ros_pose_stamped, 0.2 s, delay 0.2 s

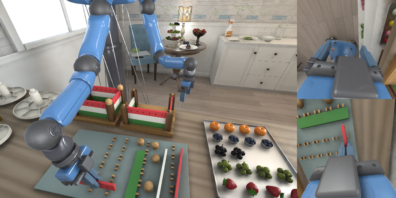R 501 -716 65, 35 15 -92, 39 -92 0, 7. L 531 -15 13, 0 0 -100, 0 -100 0, 94. Base. Camera 768 -806 539, -46 68 -57, 83 55 -1
right_pose: {position: {x: 0.5015, y: -0.7162, z: 0.0652}, orientation: {x: -0.961, y: -0.197, z: -0.192, w: 0.039}}
right_gripper: {position: 0.0068}
left_pose: {position: {x: 0.5314, y: -0.0148, z: 0.0125}, orientation: {x: -1.000, y: 0.000, z: 0.000, w: 0.000}}
left_gripper: {position: 0.0940}
base: {forward: 0.0000, left: 0.0000, turn_left: 0.000}

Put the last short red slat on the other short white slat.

right_pose: {position: {x: 0.5014, y: -0.7157, z: 0.1088}, orientation: {x: -0.961, y: -0.196, z: -0.192, w: 0.039}}
right_gripper: {position: 0.0000}
left_pose: {position: {x: 0.5318, y: -0.0142, z: 0.0553}, orientation: {x: -1.000, y: 0.000, z: 0.000, w: 0.000}}
base: {forward: 0.0000, left: 0.0001, turn_left: 0.000}
